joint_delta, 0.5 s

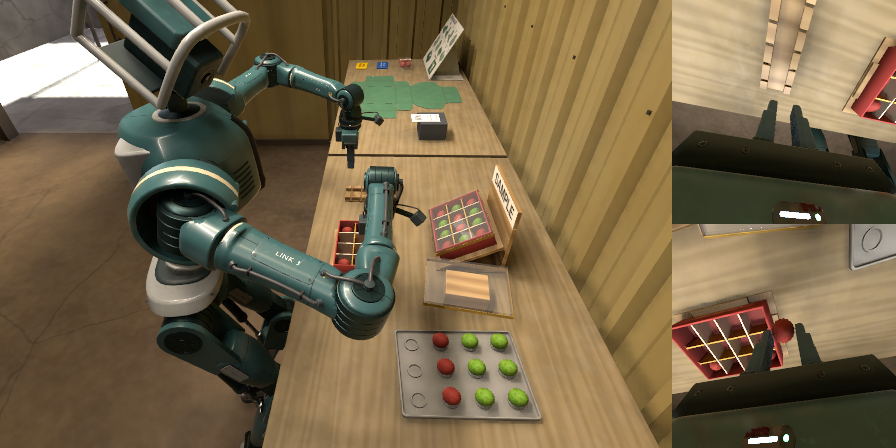R joints 73 35 -79 111 78 -97 88, 404 -111 112, -1 -1 -100, -25 -97 1, 32. L joints 96 65 -101 111 -89 84 -148, 419 297 140, -1 -1 -100, -24 -97 1, 20. Torso joints 412. Base. Camera 224 -758 746, 10 78 -62, 99 -16 -4

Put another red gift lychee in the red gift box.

R504280478372470489589498 L500500500500500499500500 B500500500
